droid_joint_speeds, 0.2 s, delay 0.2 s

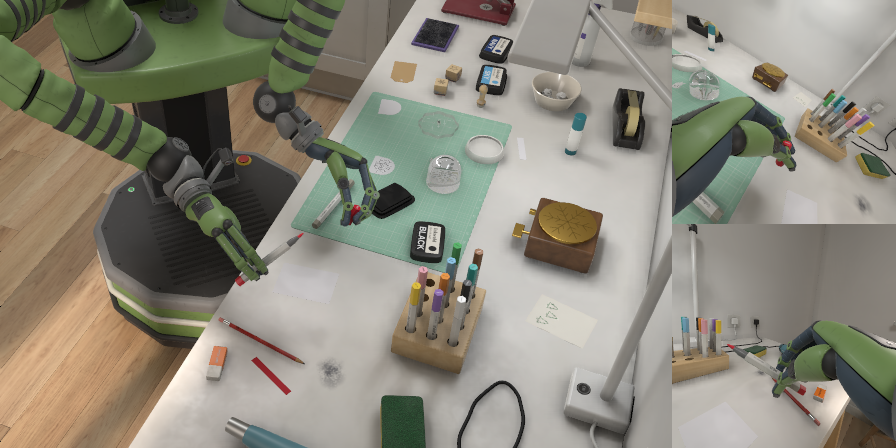R joints 27 61 36 114 -3 -59 -25, 740 -84 91, 58 40 -71, 81 -22 54, 9, tips 13 29 147, 22 53 144, 5 53 144. L joints -10 53 11 116 59 -72 38, 694 106 100, 79 -19 -58, -18 -98 9, 6, tips 15 -32 147, 23 -51 144, 6 -55 144. Torso joints 433. Camera 1614 -342 1097, -64 30 -70, 40 92 2

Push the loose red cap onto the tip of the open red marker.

[-0.06, 0.00, -0.01, 0.08, 0.01, -0.08, -0.04, 1.00, 0.000, 0.000, 0.000, 0.000, 0.000, 0.000, 0.000, 0.000, 0.000, 0.13, -0.19, 0.21, -0.16, 0.71, 0.17, -0.14, 1.00, 0.000, 0.000, 0.000, 0.000, 0.000, 0.000, 0.000, 0.000, 0.000, 0.000]
